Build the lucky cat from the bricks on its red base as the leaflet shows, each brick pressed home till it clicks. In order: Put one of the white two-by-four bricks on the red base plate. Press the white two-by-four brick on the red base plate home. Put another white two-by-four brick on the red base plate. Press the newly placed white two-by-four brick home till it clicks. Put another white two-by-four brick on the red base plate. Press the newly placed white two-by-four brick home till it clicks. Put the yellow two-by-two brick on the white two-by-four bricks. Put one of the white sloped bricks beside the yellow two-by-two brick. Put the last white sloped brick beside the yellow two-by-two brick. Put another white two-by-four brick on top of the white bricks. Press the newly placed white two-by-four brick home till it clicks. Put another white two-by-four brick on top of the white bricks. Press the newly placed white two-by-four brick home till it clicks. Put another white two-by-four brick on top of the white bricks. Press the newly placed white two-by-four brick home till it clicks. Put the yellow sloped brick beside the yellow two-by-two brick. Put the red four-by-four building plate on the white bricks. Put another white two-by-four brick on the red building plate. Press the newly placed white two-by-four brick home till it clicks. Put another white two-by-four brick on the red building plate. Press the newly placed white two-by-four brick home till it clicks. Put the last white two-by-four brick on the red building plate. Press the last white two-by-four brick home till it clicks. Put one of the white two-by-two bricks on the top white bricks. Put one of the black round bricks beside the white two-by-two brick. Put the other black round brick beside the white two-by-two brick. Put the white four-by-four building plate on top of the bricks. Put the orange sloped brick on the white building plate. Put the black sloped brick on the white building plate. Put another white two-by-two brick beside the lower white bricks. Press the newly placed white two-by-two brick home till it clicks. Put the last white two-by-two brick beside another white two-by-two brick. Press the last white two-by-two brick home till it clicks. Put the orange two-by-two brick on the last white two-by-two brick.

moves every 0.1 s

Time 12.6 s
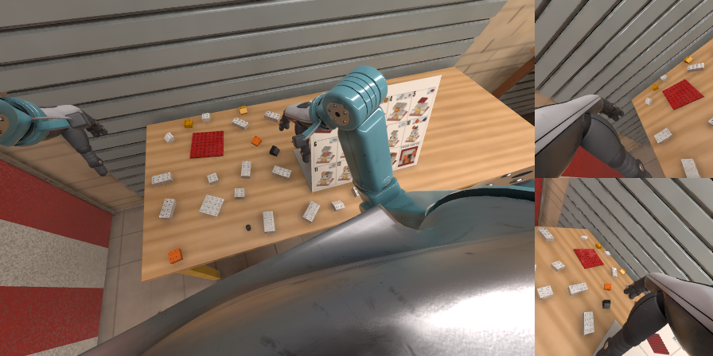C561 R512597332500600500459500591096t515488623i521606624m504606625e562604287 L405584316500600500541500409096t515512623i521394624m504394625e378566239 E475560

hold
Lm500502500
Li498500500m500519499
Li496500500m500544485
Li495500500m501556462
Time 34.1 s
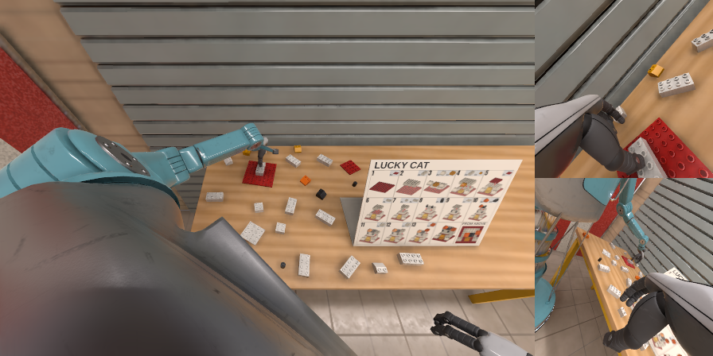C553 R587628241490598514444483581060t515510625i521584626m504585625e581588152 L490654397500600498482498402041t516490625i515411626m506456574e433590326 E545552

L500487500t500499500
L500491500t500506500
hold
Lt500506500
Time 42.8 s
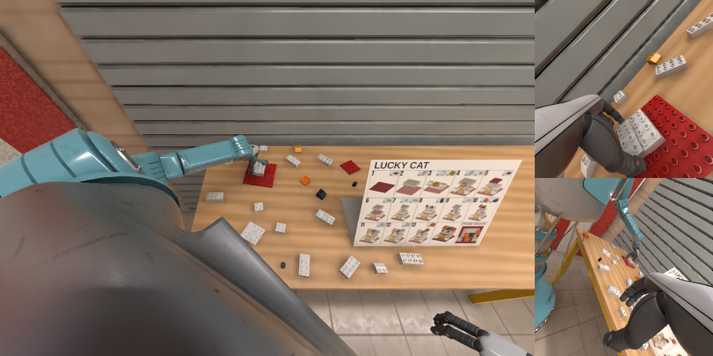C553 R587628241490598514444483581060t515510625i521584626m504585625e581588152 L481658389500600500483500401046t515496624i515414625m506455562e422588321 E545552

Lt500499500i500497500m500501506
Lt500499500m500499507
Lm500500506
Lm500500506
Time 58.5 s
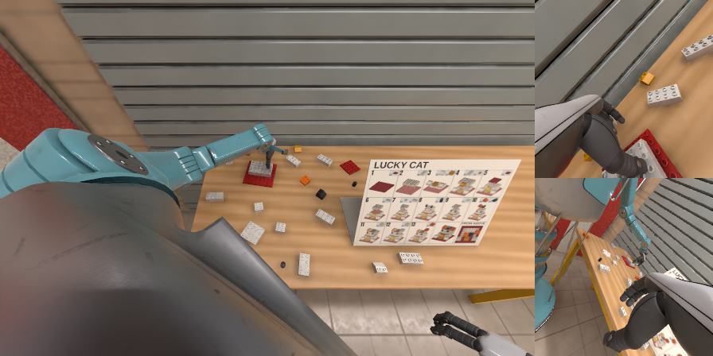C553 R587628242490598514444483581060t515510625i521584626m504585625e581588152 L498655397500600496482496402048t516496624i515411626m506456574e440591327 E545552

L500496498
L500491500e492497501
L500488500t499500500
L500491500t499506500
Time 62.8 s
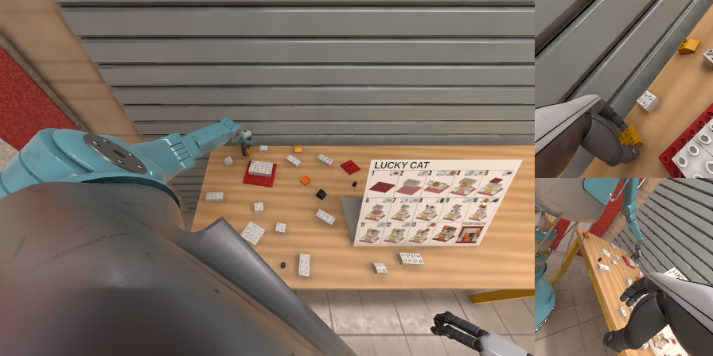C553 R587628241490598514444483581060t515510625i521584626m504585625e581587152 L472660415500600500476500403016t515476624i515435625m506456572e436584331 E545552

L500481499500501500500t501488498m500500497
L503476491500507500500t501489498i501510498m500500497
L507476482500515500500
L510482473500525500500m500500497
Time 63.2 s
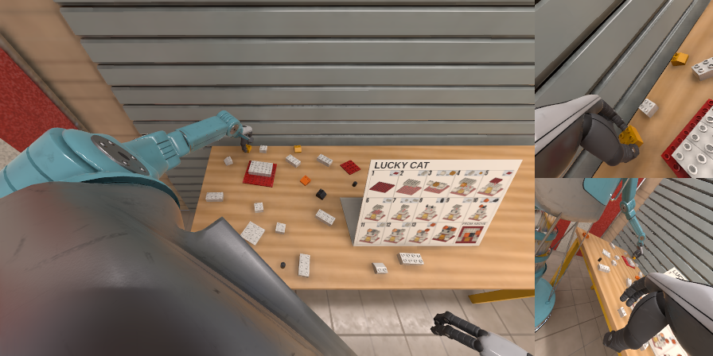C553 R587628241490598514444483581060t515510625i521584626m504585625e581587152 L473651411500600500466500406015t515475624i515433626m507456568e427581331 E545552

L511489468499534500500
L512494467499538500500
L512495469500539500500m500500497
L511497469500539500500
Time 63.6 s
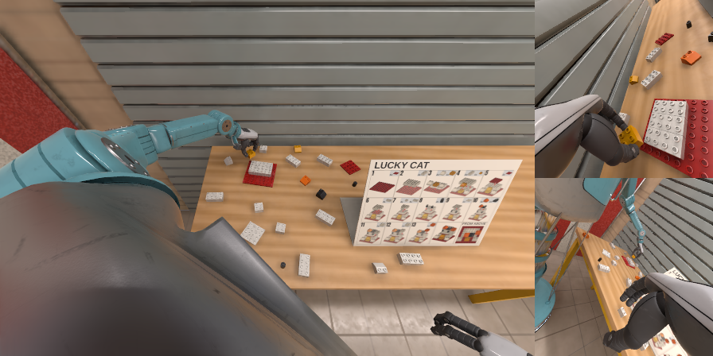C553 R587628241490598514444483581060t515510625i521584626m504585625e581587152 L478647398499600500423500436015t515475624i515433626m507456566e418575330 E545552

L511497469499538499500
L512499468499538499500m500499498
L513500468499538500500
L512502469500536500500
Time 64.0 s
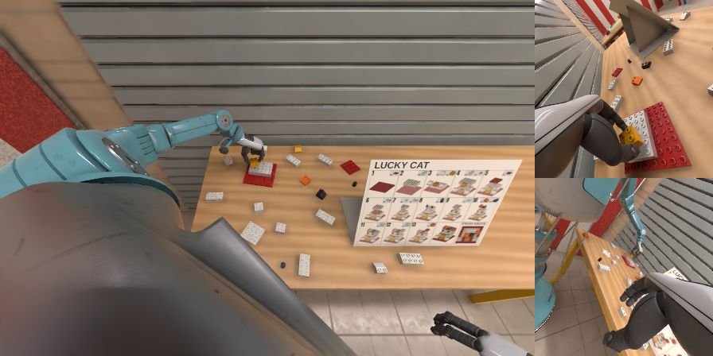C553 R587628241490598514444483581060t515510625i521584626m504585625e581587152 L483647384499600500401499486016t515475624i515433626m507455563e419576330 E545552

L511505471500531499500
L508510479499520499500
L505513488499510500500
L503509494
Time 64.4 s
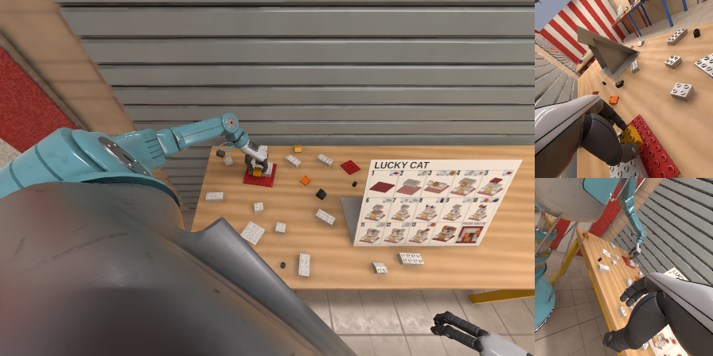C553 R587628241490598514444483581060t515510625i521584626m504585625e581587152 L486650375500600500402500518016t515475624i515433626m507455563e422579330 E545552

hold
hold
hold
L500504501500499500500
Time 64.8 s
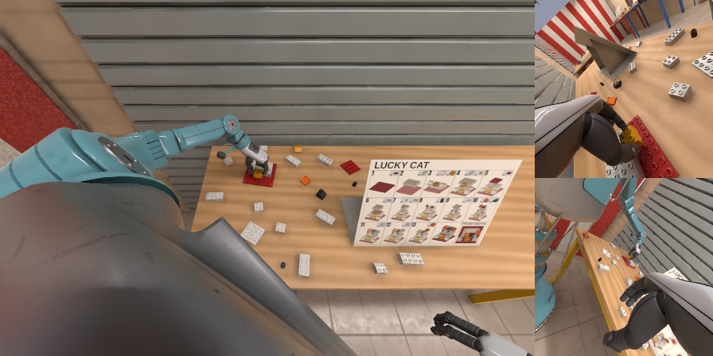C553 R587628241490598514444483581060t515510625i521584626m504585625e581587152 L486651375500600500402500518016t515475624i515433626m507455563e422579330 E545552

L500508502500498500500
L500510501
L500509501
L500509501
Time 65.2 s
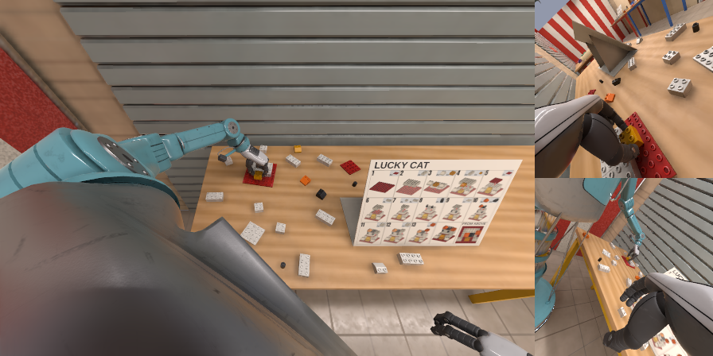C553 R587628241490598514444483581060t515510625i521584626m504585625e581587152 L486655375500600500401500517016t515475624i515433626m507455563e424581329 E545552

L500508501
L500507501
L500505501
L501503501
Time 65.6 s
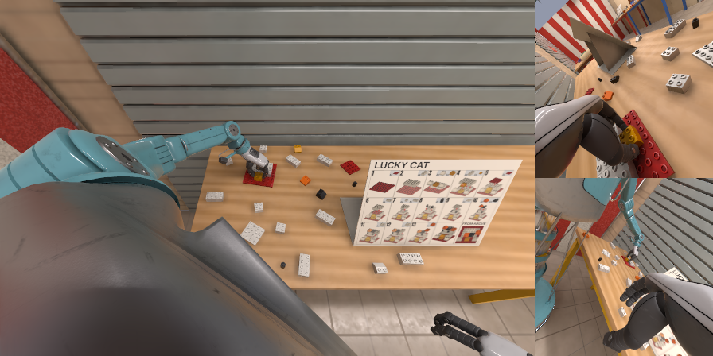C553 R587628241490598514444483581060t515510625i521584626m504585625e581587152 L486658376500600500401500516016t515475624i515433626m507455563e426583329 E545552

L502502501
L500501501
L497501501
L498501501
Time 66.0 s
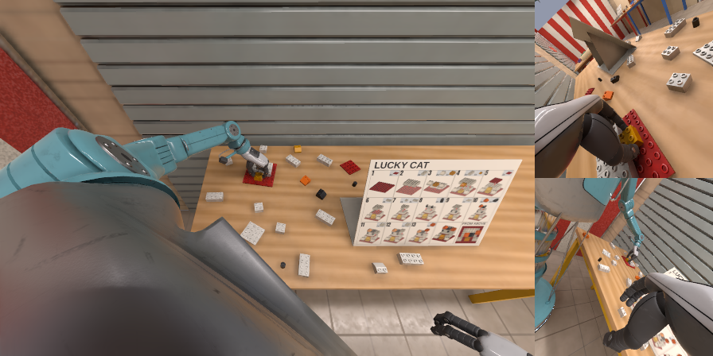C553 R587628241490598514444483581060t515510625i521584626m504585625e581587152 L486658376500600500401500517016t515475624i515433626m507455563e427583329 E545552

L500501500
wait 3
L501502499t501484496i502517495m500500501
L501503499t502475492i504525491
L500505499t502474492i504525491
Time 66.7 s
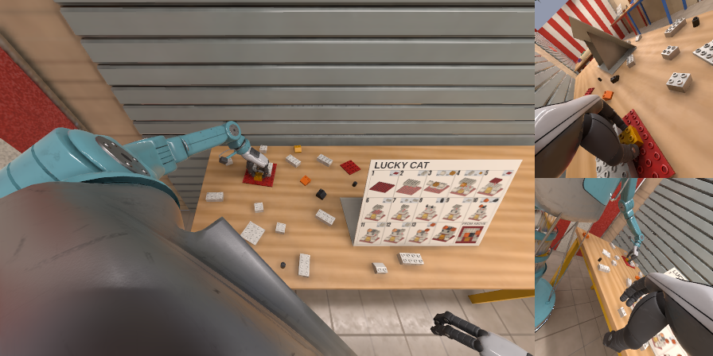C553 R587628241490598514444483581060t515510625i521584626m504585625e581587152 L487658376500600500401500516015t515475624i515434625m507455563e427583329 E545552

L500507499t503474492
L499510498
L499511498m500500499
hold
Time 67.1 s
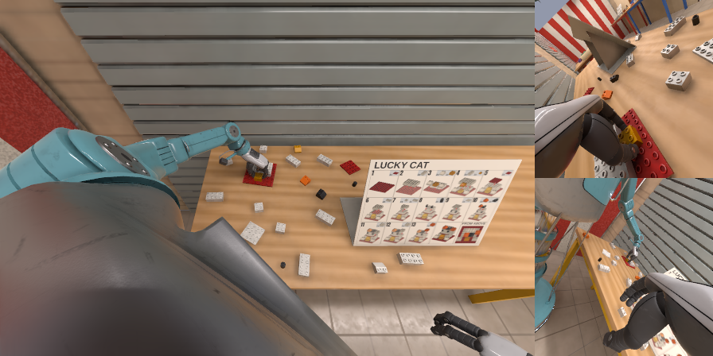C553 R587628242490598514444483581060t515510625i521584626m504585625e581588152 L487659376500600501401500516015t515475624i515435625m507455563e428584329 E545552

hold
L500507499
L500504499
L500503499
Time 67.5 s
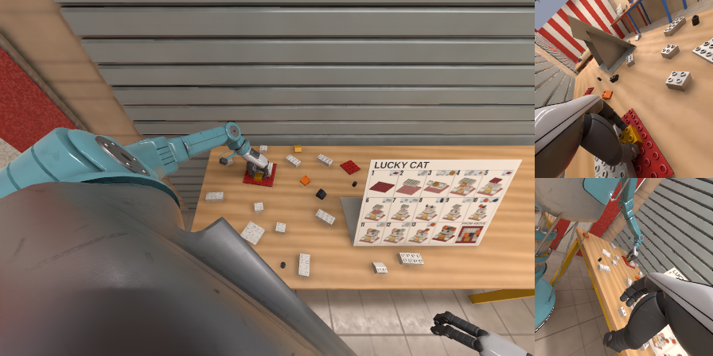C553 R587628241490598514444483581060t515510625i521584626m504585625e581588152 L487659376500600501401500516015t515475624i515435625m507455562e428584329 E545552

hold
L500504499
hold
Lt501481495i503519494
L500503499t500493499i501507499
L501503500t500501500i500499500
L501501500t500501500i500499500
L500500500t500502500i500498500
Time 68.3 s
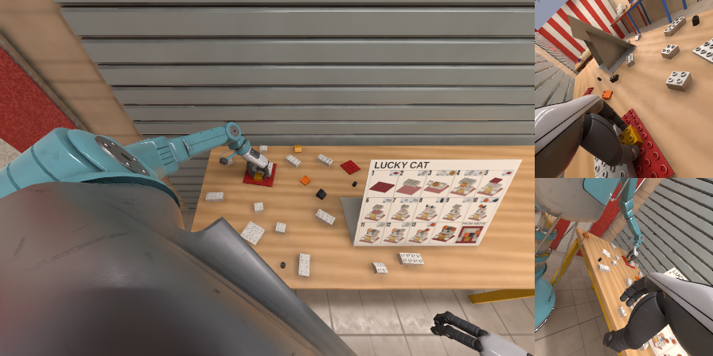C553 R587628241490598514444483581060t515510625i521584626m504585625e581587152 L487659376500600500401500517018t515477624i515433626m507455562e428584329 E545552

L500499500t500502500i500498500
L500497500t500505500i500493500m500500502
L500489500t500508500i500490500m500501506
L499481501500499500500t500505500i500492500m500501509
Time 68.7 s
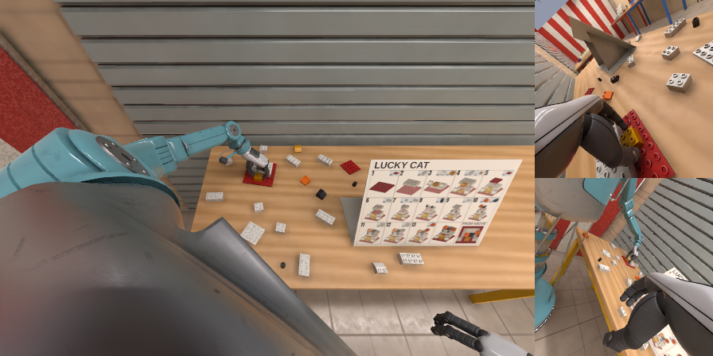C553 R587628241490598514444483581060t515510625i521584626m504585625e581587152 L487657376500600500401500516025t515481625i515427626m507456564e426583329 E545552

L495477504500494500500m500502508e483484503
L490477507500488500500m500500506
L484483511500478500500
L481490513500469500500
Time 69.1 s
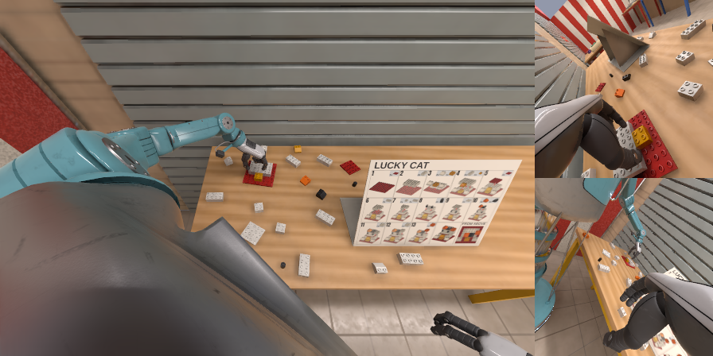C553 R587628241490598514444483581060t515510625i521584626m504585625e581588152 L483648379499600501400499498029t515484624i515423626m507457573e417576329 E545552

L481495513500465500500
L481496513500464499500
L482497512500464499500m500500501
L483498511500464499500e487493494
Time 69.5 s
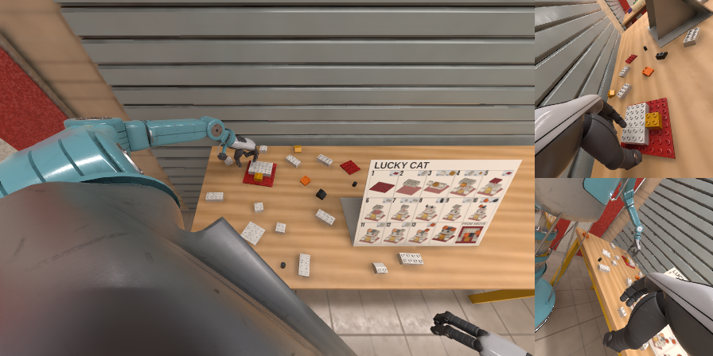C553 R587628241490598514444483581060t515510625i521584626m504585625e581588152 L474646385499600500414499448030t515484624i515423626m507456574e408567328 E545552

L484498512500464499500e491506489
L483499512500463500500
L482498513500463500500
L481500513500463500500
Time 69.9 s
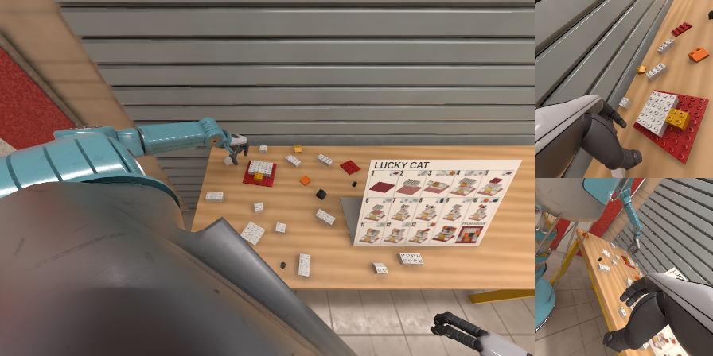C553 R587628241490598514444483581060t515510625i521584626m504585625e581588152 L467645389500600500452500412030t515484624i515423626m507456574e405572322 E545552

L481500514500463500500
L482501513500463501500
L482502513500463501500
L482503513500463501500
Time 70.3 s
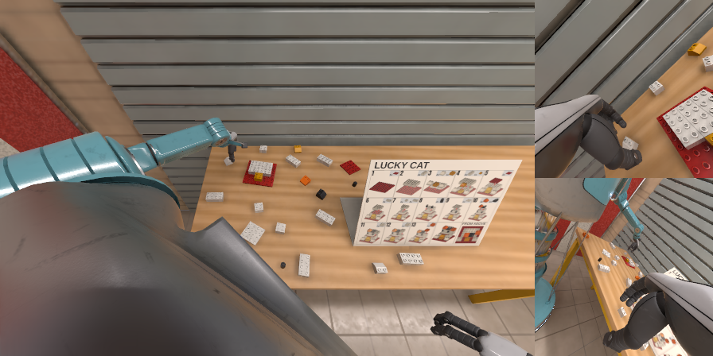C553 R587628241490598514444483581060t515510625i521584626m504585625e581588152 L460645395500600500504500400030t515484624i515423626m507456574e411582319 E545552

L482504512500466501500
L484506511500472500500
L487508508500481500500
L491509506500489501500
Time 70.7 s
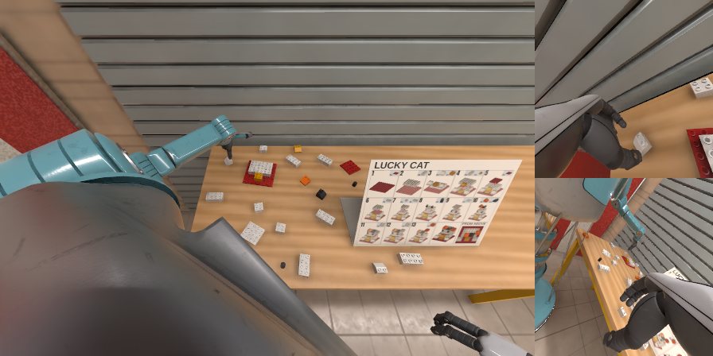C553 R587628241490598514444483581060t515510625i521584626m504585625e581588152 L453648400501600500543500410030t515484624i515423626m507456574e419588319 E545552

L496507503
hold
hold
hold
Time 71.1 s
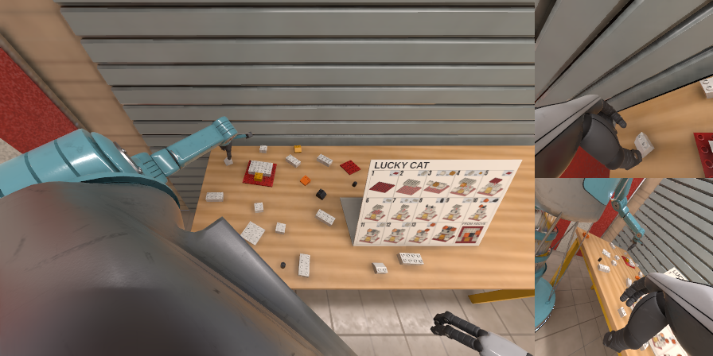C553 R587628241490598514444483581060t515510625i521584626m504585625e581588152 L452649401500600500547500412030t515484624i515423626m507456574e421589320 E545552

L500507500
L500514500499501500500
L500518500
L500518500
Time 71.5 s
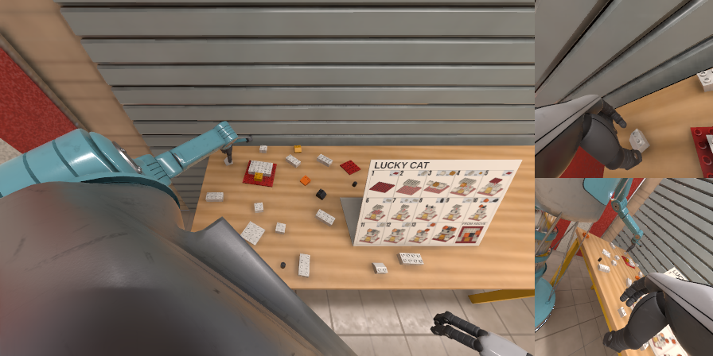C553 R587628241490598514444483581060t515510625i521584626m504585625e581588152 L451655401500600499546499411030t515484624i515423626m507456574e423591319 E545552

L500517500
L500514500
hold
L500502499
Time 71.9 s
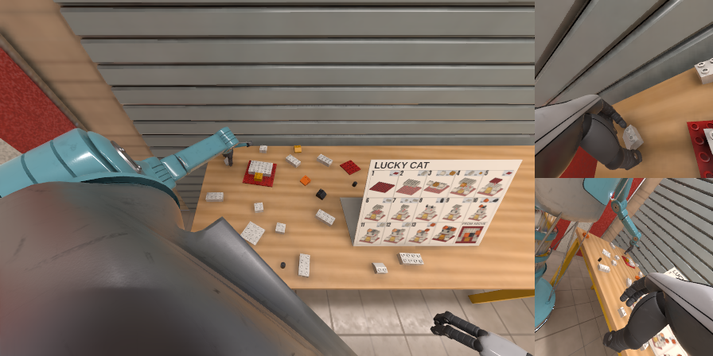C553 R587628241490598514444483581060t515510625i521584626m504585625e581588152 L452660401500600499546499411030t515484624i515423626m507456574e425592319 E545552

hold
hold
Lt500497500i500504500
Lt500491500i500509500
Lt500488500i500513500
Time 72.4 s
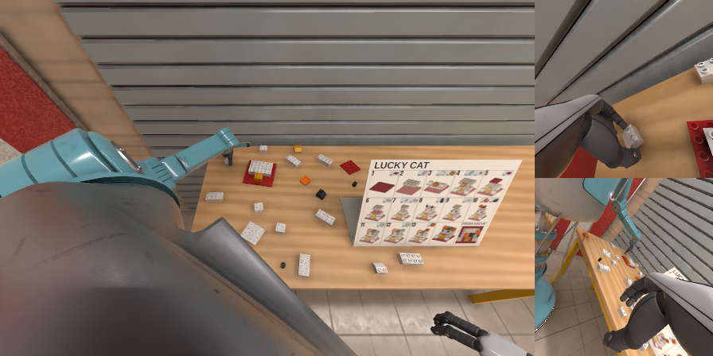C553 R587628241490598514444483581060t515510625i521584626m504585625e581588152 L452660401500600499546500411022t515479625i515428626m507456574e425592319 E545552

Lt501488500i501513500
Lt500489500i500507500
Lt501498499i501504499
Lt501495498i502508497m500500498
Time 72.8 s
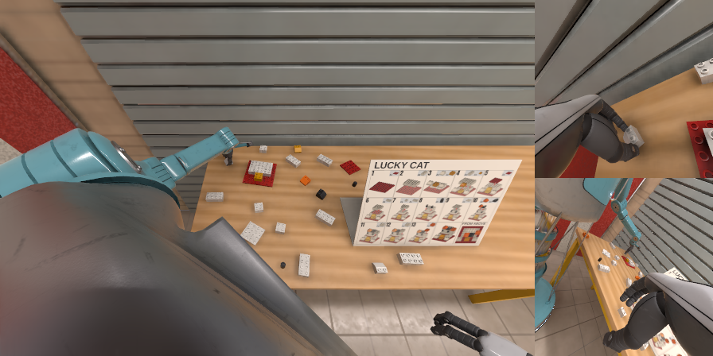C553 R587628241490598514444483581060t515510625i521584626m504585625e581588152 L452660401500600499546500411016t515475625i515432626m507456574e425592319 E545552

Lt501492497i502512496m500500497
L500499500i501510497
L501491500t501488498i501510498m500500497
L503483498500498500500t501489498m500500497
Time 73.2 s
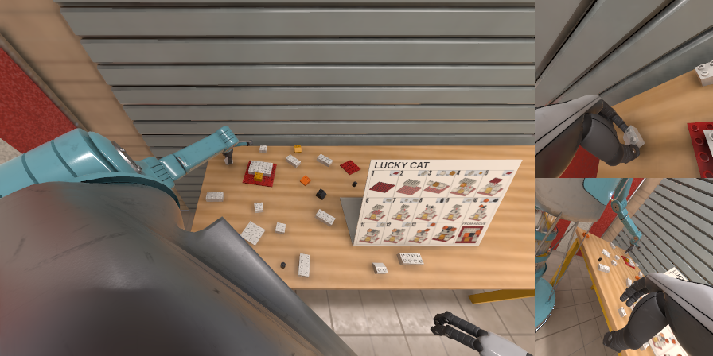C553 R587628241490598514444483581060t515510625i521584626m504585625e581588152 L452657401500600499546500411016t515476625i515434625m507456571e424592319 E545552

L511480490500489500500m500500497e500500500
L520480481500479500500e512506500
L526483475500472500500m500500497
L527487473500467500500
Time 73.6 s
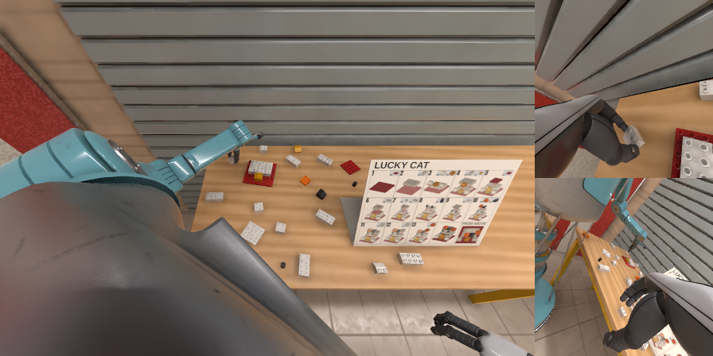C553 R587628241490598514444483581060t515510625i521584626m504585625e581587152 L460650392500600500572500430015t515475625i515434626m507456568e429594319 E545552

L528491473500465500500
L528494474500465500500m500500497
L526498475499468501500
L523501478499473501500
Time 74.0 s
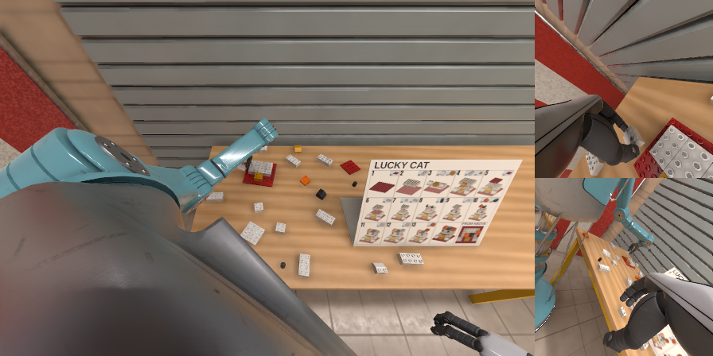C553 R587628241490598514444483581060t515510625i521584626m504585625e581587152 L471647381500600500596500472015t515475625i515434626m507456564e446599318 E545552

L517507485500483501500m500499498
L509511491500493500500
L503508496
hold
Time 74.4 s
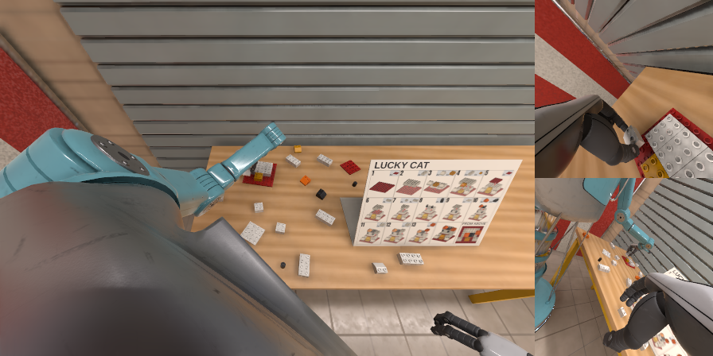C553 R587628241490598514444483581060t515510625i521584626m504585625e581587152 L474651378500600500598500482016t515475625i515434626m507455563e453600316 E545552

hold
L501500500
hold
hold
L499507501
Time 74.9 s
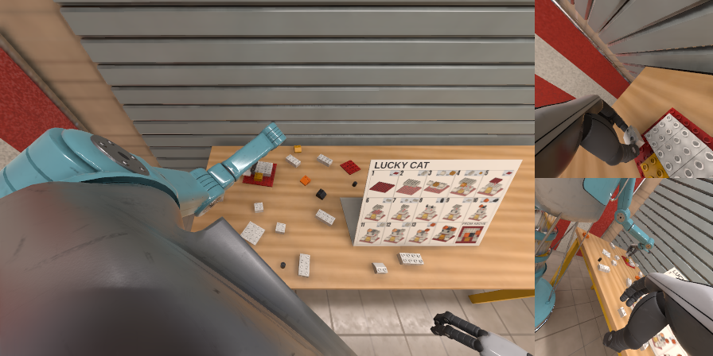C553 R587628241490598514444483581060t515510625i521584626m504585625e581587152 L474651378500600500598500482016t515475625i515434626m507455563e454600317 E545552

L499514501500501500500
L500514501
L500510502500501500500
L500507502
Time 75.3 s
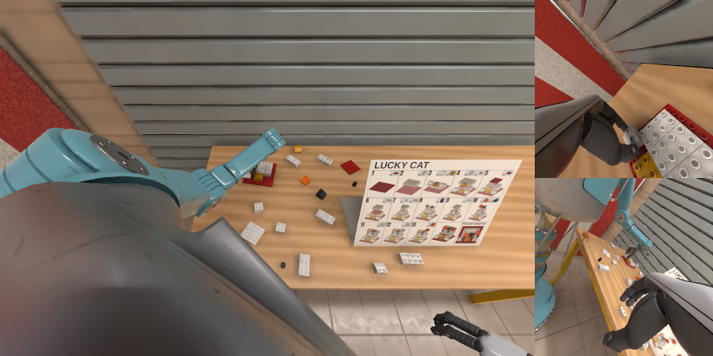C553 R587628241490598514444483581060t515510625i521584626m504585625e581587152 L474656379500600500598500481016t515475625i515434626m507455563e455601316 E545552

L500506501
L501503501
L501501501
L500501500
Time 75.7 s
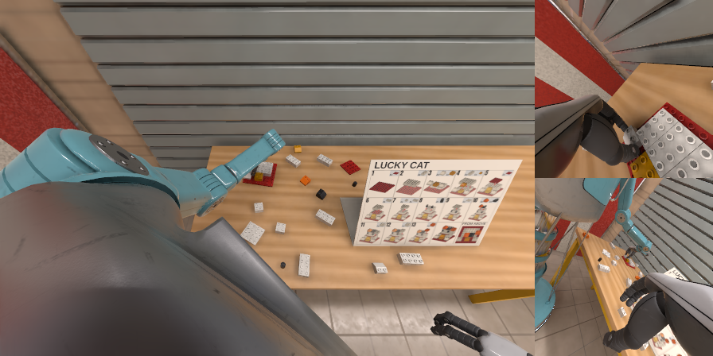C553 R587628241490598514444483581060t515510625i521584626m504585625e581587152 L474657379500600500598500481016t515475625i515434626m507455563e455600316 E545552

L498501500
hold
L500501500
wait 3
Lt501483496i502516495m500500501
L501502500t502475492i503524491
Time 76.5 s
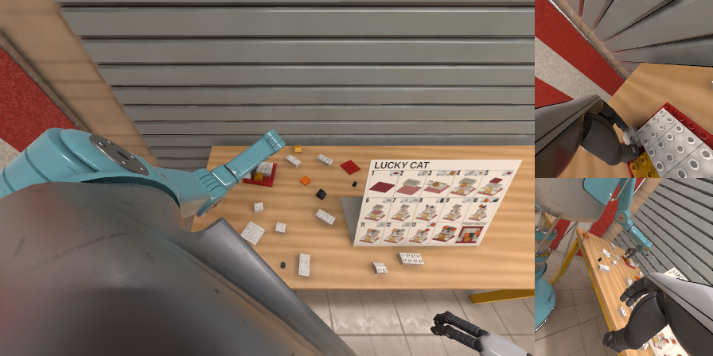C553 R587628241490598514444483581060t515510625i521584626m504585625e581587152 L474657379500600500598500481016t515475625i515434626m507455563e455601316 E545552

L500505499t503474492i504525491
L500507499i505525491
L499509498t503474492m500500499
L499510498
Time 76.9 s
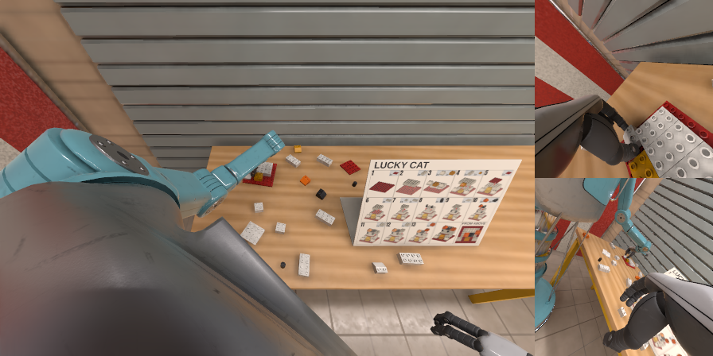C553 R587628242490598514444483581060t515510625i521584626m504585625e581588152 L474659379500600500598500481015t516474624i518434626m507455564e455601316 E545552

L499510499
L499509499
L500506500
L500503501
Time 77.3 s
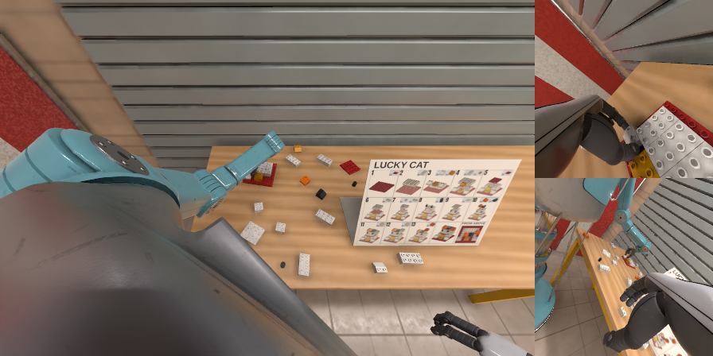C553 R587628242490598514444483581060t515510625i521584626m504585625e581588152 L474659379500600501598500481015t517474624i519434626m507455563e455601316 E545552

L500503501
hold
hold
L501503501t500487497i500514496
L501502501t499500500i500501500
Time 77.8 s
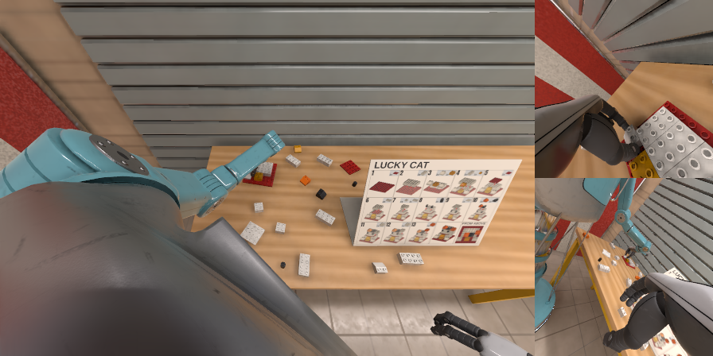C553 R587628241490598514444483581060t515510625i521584626m504585625e581587152 L474658379500600500598500481015t516475624i518434626m507455563e456601316 E545552

L501501501t500501500i500499500
L500499501t500502500i501499500
L500498501t501502500i501499500
L499496500t501503500i501498500
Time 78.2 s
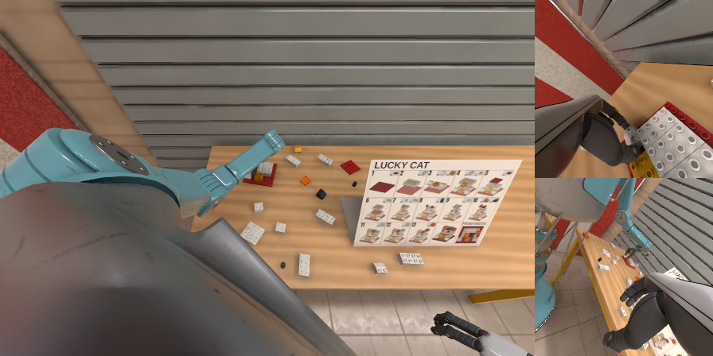C553 R587628241490598514444483581060t515510625i521584626m504585625e581587152 L474658379500600500598500481019t516477625i519432626m507455563e456601316 E545552

L499491500t500504500i499495500m500501504
L499486500t499503500i497496500m500501506e494497503
L499485500t499501500e494497504
L499487500t499499500i498499499m499500506
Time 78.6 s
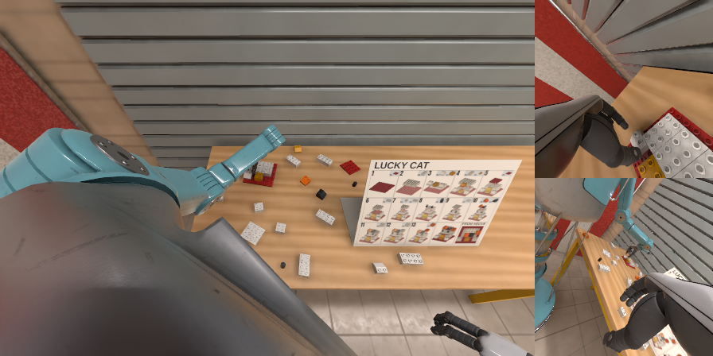C553 R587628241490598514444483581060t515510625i521584626m504585625e581587152 L474653379500600500598500481023t516480625i516428626m507456568e454600317 E545552

L500493500i499500499m499500506
Lt499499500
Li499500500m500500503
L500500500
L501498499t500503500i499497500
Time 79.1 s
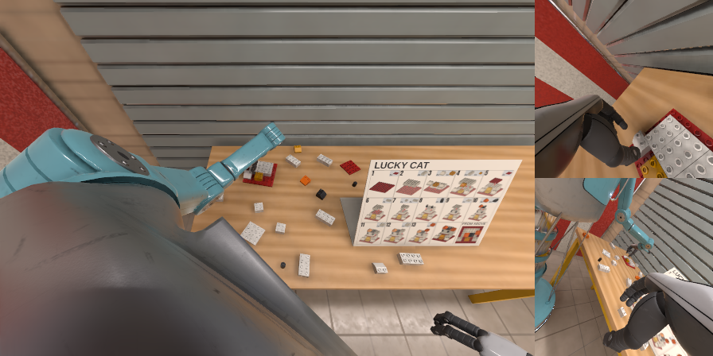C553 R587628241490598514444483581060t515510625i521584626m504585625e581588152 L474651379500600500598500481022t515479625i515427625m506456574e453600317 E545552

L503491497t500504500i500495500
L507484495500502500500t500504500i500496500e503503496
L516482489500508500500e518512480
L523483482500513500500e526518468
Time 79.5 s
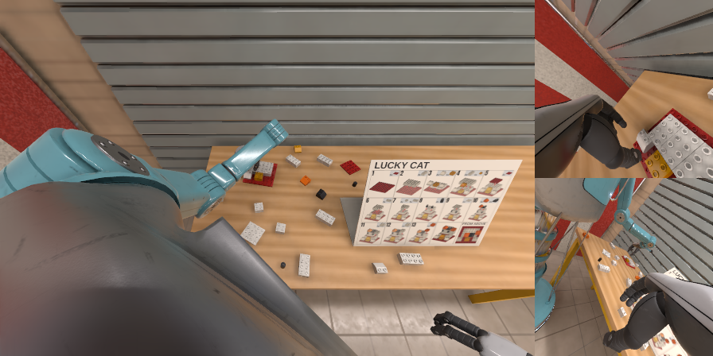C553 R587628241490598514444483581060t515510625i521584626m504585625e581588152 L478646377501600500597499476028t515483625i515423625m506456574e456602314 E545552

L527484475500519501500e520516467
L534485470500527501500e505513472
L540488466500534500500
L542492464500536500500
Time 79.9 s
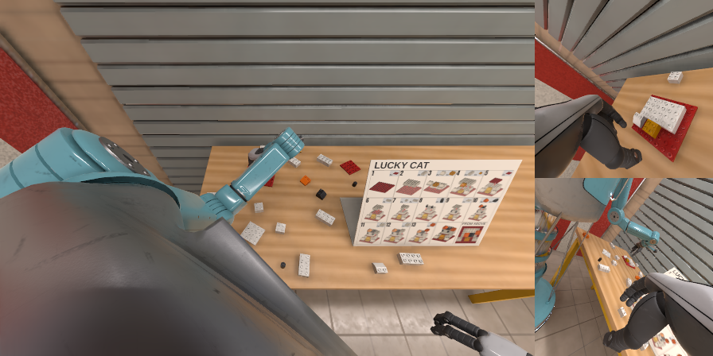C553 R587628241490598514444483581060t515510625i521584626m504585625e581588152 L491639364500600500581500442028t515483625i515423625m506456574e459608301 E545552

L542494465500537500500
L541496466499537500500
L540497466499536500500
L541497466500536500500
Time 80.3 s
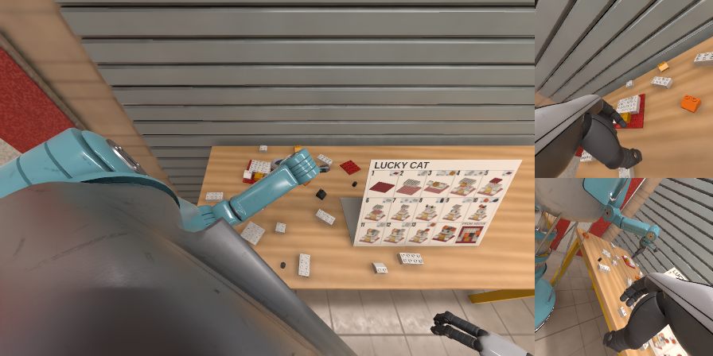C553 R587628241490598514444483581060t515510625i521584626m504585625e581588152 L509637349500600500540500408028t515483625i515423625m506456574e456610296 E545552

L541498466500537500500
L541499466499537499500
L541500466499537499500
L542500466499536499500
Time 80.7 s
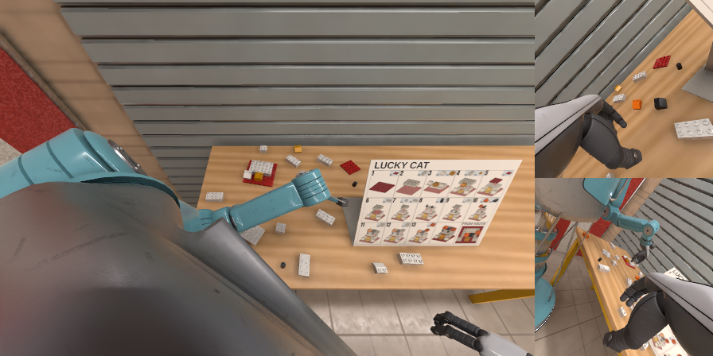C553 R587628241490598514444483581060t515510625i521584626m504585625e581588152 L526636335499600500486500401028t515483625i515423625m506456574e454611295 E545552

L543501465499536500500
L543502465500537500500e509496511
L544503464500537499500e512495513
L544503464499537499500
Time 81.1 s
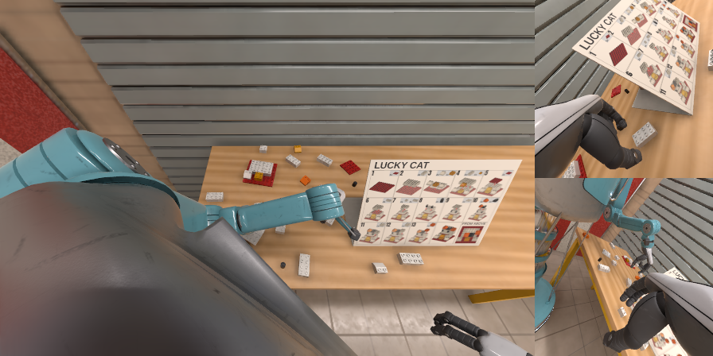C553 R587628241490598514444483581060t515510625i521584626m504585625e581588152 L544637319499600501437500422028t515483625i515423625m506456574e459609298 E545552

L546504463499537499500e522492515
L547506462499536499500e527489516
L547508462499535500500
L547509462499534500500
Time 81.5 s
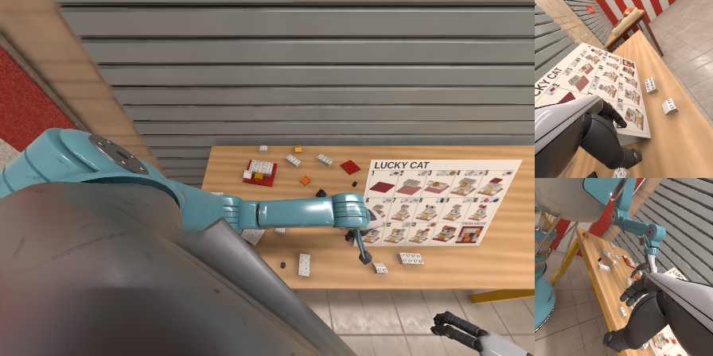C553 R587628241490599514444483581060t515510625i521584626m504585625e581587152 L563639302499600501406499465028t515483625i515423625m506456574e470605304 E545552

L546512463499530499500
L541516467499522499500
L532518475499514499500
L520517485499507499500
